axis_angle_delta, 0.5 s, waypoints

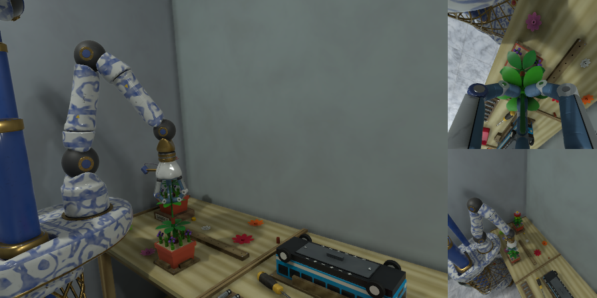R 240 -209 227, 0 0 -100, 97 -24 0, 9, tips 0 -12 132, 11 7 132, -11 6 132. Base. Camera -552 -942 599, 83 53 -18, 53 -85 -6

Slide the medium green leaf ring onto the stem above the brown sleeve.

position: 0.0 0.0 -2.5; rotation: -0.58 -0.81 -0.01 0.2; gripper: 1.2; thumb: 0.0 -0.2 0.0; index: 0.1 0.1 0.0; middle: -0.1 0.1 0.0
base: 0.0 0.0 0.0
